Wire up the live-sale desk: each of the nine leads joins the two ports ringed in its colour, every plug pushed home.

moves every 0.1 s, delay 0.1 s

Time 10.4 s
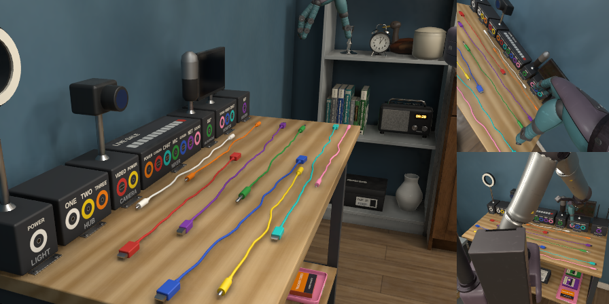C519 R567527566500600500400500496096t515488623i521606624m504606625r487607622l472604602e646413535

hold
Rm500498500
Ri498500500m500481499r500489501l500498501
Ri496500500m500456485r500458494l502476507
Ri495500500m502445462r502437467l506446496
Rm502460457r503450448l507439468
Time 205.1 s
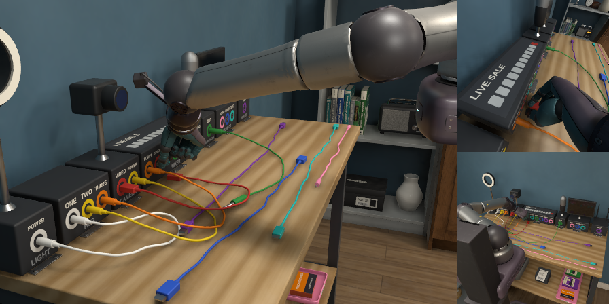C519 R470589493457589513536504593000t515537624i516556626m506544574r490540565l478539559e557518415

Rt500495500
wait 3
Rt500498500
R504499498501500500500
R508499495502500500500
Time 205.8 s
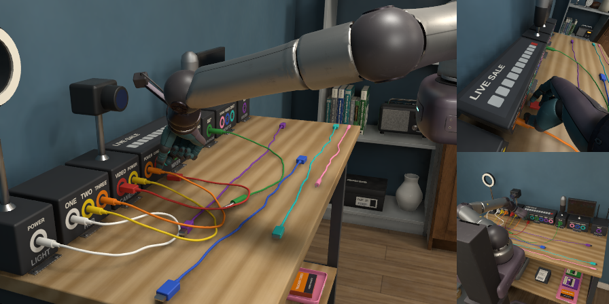C519 R470588493457589513536504593014t515527624i516568626m506544574r490540566l478539559e557518415

R512499492503500499500
R514498490503500499500
R511499492t498497501
R507499495t498496501
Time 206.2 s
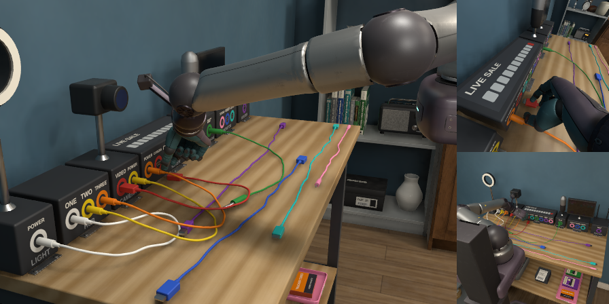C519 R474588490457589516536501593014t516527624i516568626m506544574r490540566l478539559e560518412

R503499499501500500500t499497501
hold
hold
R506498498t499495501i500502500
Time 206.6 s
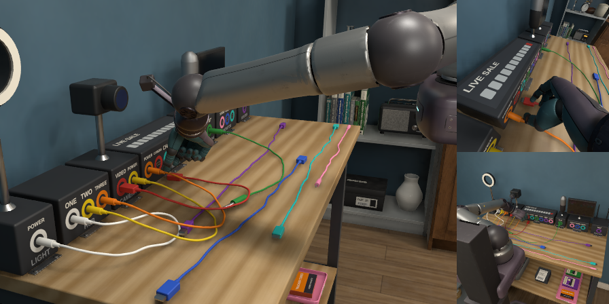C519 R475588489458589517536500593014t515527624i516568626m506544574r490540566l478539559e562519410

R511496497
R516494494t499495500
R519492493t499496500
R520492494t499499500
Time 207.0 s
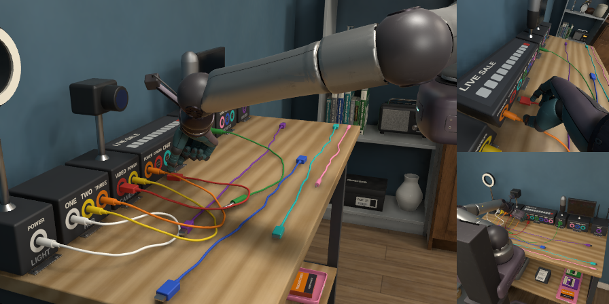C519 R478587488458589517536500593020t515522625i516570626m506544574r490540566l478539559e564518408

R519493494t500502500
R517495495
R514496496
R509497497
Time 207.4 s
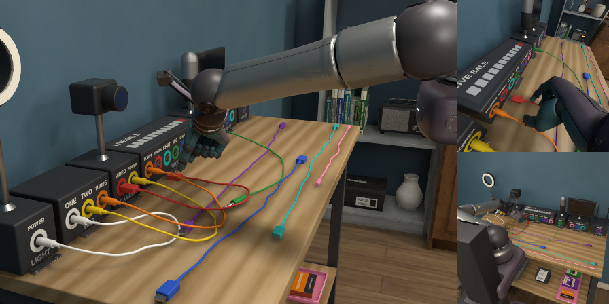C519 R484585486457589517536500593019t514523625i516570626m506544574r490540566l478539559e568515405

hold
hold
hold
R498496509500498500500
R495494517500496500500
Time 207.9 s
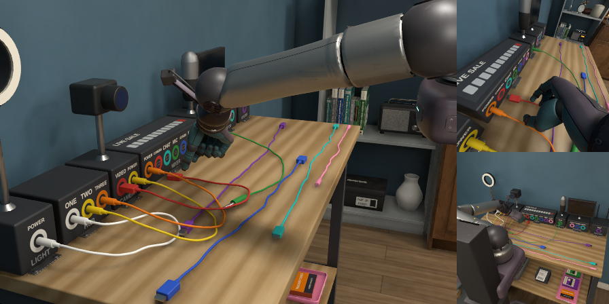C519 R485585485458589517536500593018t514523625i516570626m506544574r490540566l478539559e570514403

R491496527500493500500
R489502531500492500500e480496516
R491509525500493500500e483502514
R495514516500494500500
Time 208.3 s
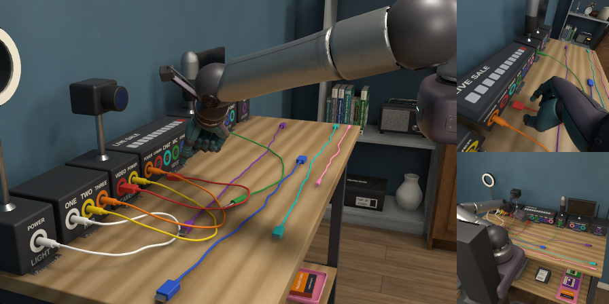C519 R482584492457589514530500595018t514523625i516570626m506544574r490540566l478539559e566512407

R499512507
R501506503
hold
hold
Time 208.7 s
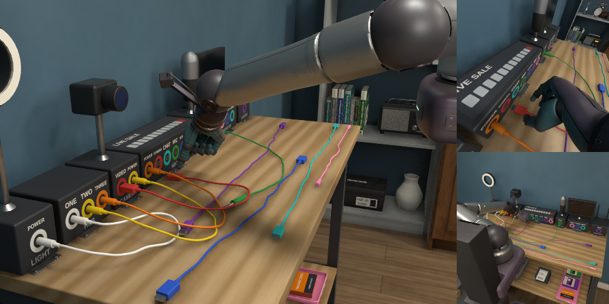C519 R480588496456589512525500597018t514523625i516570626m506544574r490540566l478539559e563513409

hold
R498505501
R495510502
R492515503
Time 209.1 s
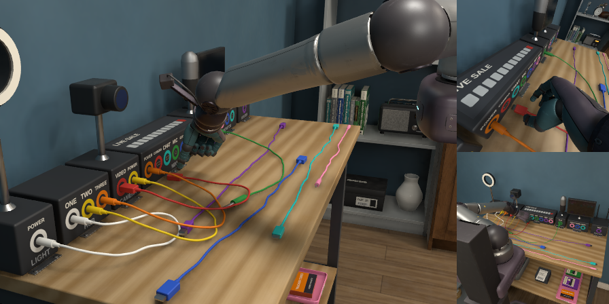C519 R480589496456589512525500597018t514523625i516570626m506544574r490540566l478539559e563513409

R492517502
R495516502
R498514501
R500511501
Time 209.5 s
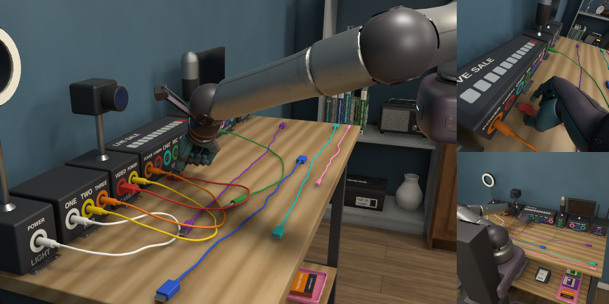C519 R478594497456589512525500597018t514523625i516570626m506544574r490540566l478539559e560518412

R501508500
R501505500
hold
Rt500501500
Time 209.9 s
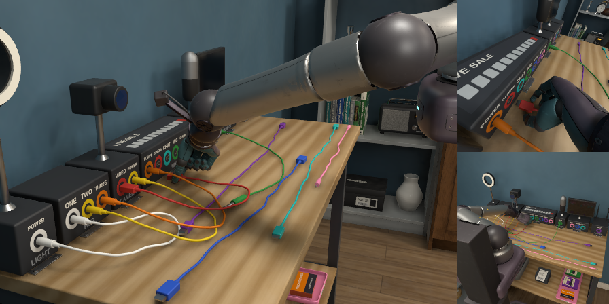C519 R477597497456589511525500597018t515524625i516570626m506544574r490540566l478539559e560520412

hold
R500502501500500500500
hold
Rt499505500i499495500
R501501501
R501500501t500506500i500494500
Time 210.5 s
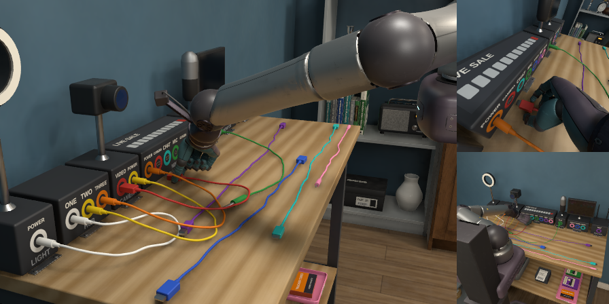C519 R477597496456589511525501597017t516525625i515569626m506544574r490540566l478539559e560519412

Rt499506500i500493500
Rt500505500i501492500
Rt499506499i501492499
R501500500t500507498i501492498
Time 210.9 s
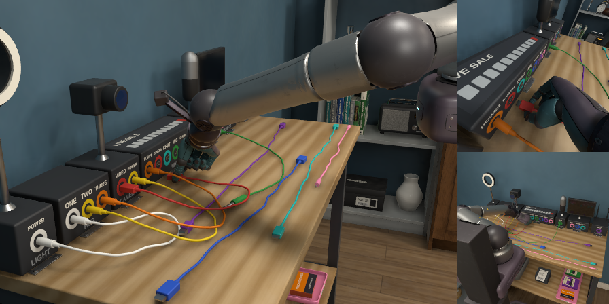C519 R477597497456589511525500597008t516531625i515563626m506544574r490540566l478539559e560519412

Rt501517494i503483494m500500497r500500498l501501498
R501498500t502526490i504475489r500500497
R501496501t502528488i505473487m500500497l501501497
R501493501t502520493i500480492m500500497r500500497
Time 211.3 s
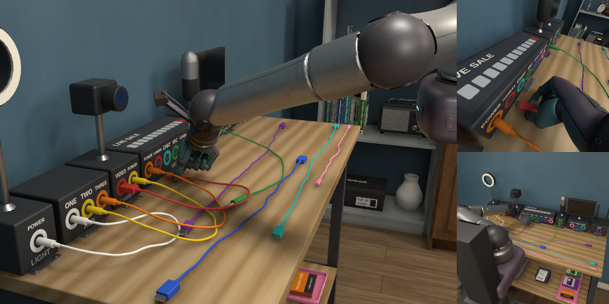C519 R477597497456589511525500597005t516532624i519561626m506544572r490540564l479540558e560519412

R501490501t505512496i495487495m500500497r500500497l500500498
R502484500500501500500t508512497i500487496m500500497l500500498
R503476498500503500500t506514496m500500497r500500497l500500498
R503476498t503514496i502488496m500500497l500501498
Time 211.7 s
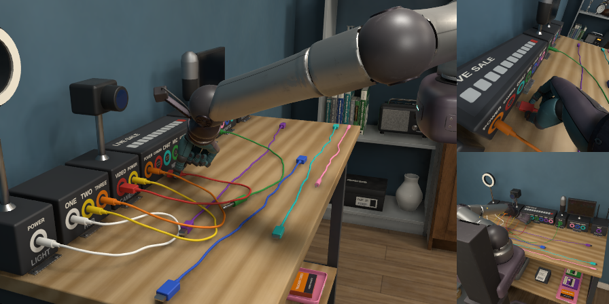C519 R477594497456589511525500597006t516531625i515561626m506544569r490540561l479540555e560518412

R502483498
R502492500500502500500t500514496m500500497r500501498l500501498
hold
hold
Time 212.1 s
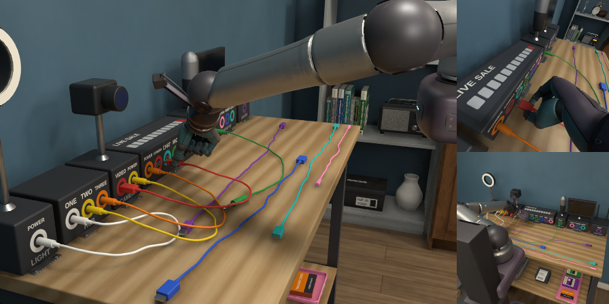C519 R478588496457589513528500596006t518532625i515561626m506544565r490540558l478541553e561514411

Rt500513496i502487496m500501498r500501499l500501499
R503499499
R509497490500502500500
R513496481500505501500t500513496r500501499e516507486
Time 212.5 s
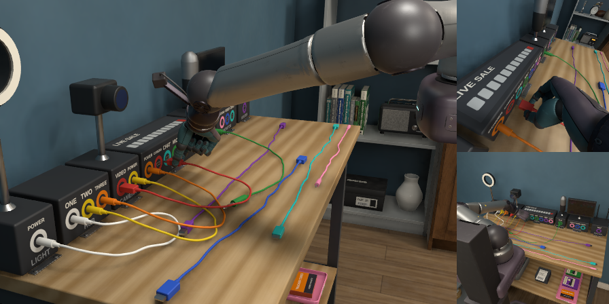C519 R478588496457589513529500596007t517532624i515562626m507545562r490542557l478542551e561514411

R505499484500506501500
R494504493500506500500
R490505501
R493503503
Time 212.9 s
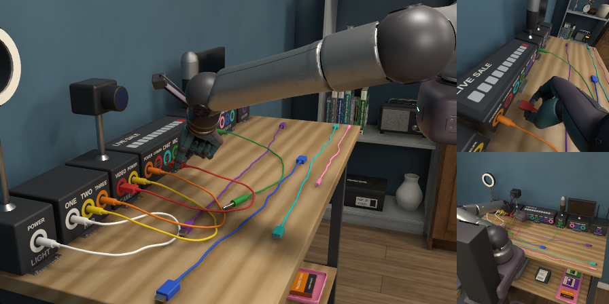C519 R479588491457589516535500594007t517532624i515562626m507545562r490542556l478542551e564517408

hold
hold
hold
R499499500501502501500
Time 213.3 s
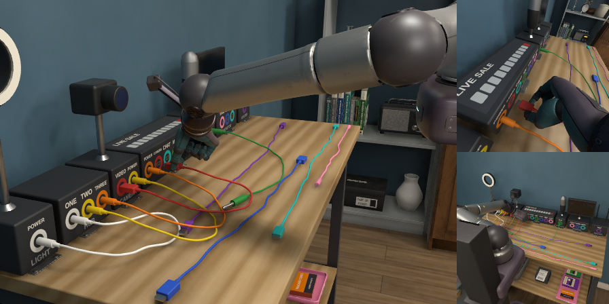C519 R477588492458589516536500593007t517532624i515562626m507545562r490542556l478542551e562518410

R497498500502504501500
R496498500
R496499501502502500500
R496499502501501500500
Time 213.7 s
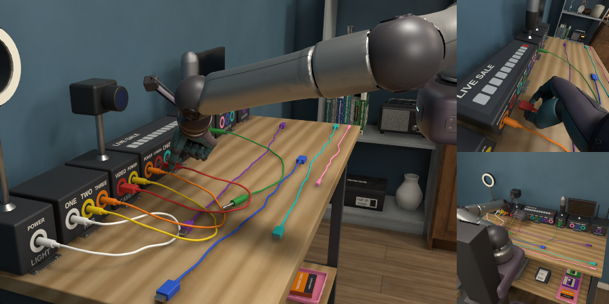C519 R476588492458589519539499592007t517532624i515562626m507545562r490542556l478542551e562520410

R496499502
R496499502
R497499502
R497499502
